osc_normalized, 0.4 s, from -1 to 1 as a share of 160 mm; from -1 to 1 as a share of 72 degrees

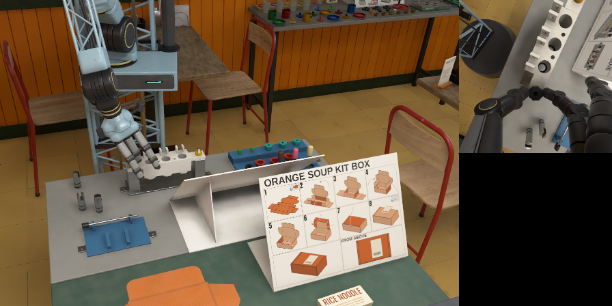R 533 82 934, -15 21 -97, 81 59 1, 23, tips 0 -24 176, 30 102 173, 0 23 178, -30 102 173. Base. Camera 1815 248 1786, -83 10 -55, 9 99 3

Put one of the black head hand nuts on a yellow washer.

[0.000, 0.000, 0.000, 0.000, 0.000, 0.000, 0.67, 0.000, -0.045, 0.012, 0.000, -0.009, 0.003, 0.000, 0.062, 0.015, 0.000, -0.010, 0.009, 0.000, 0.000, 0.000]
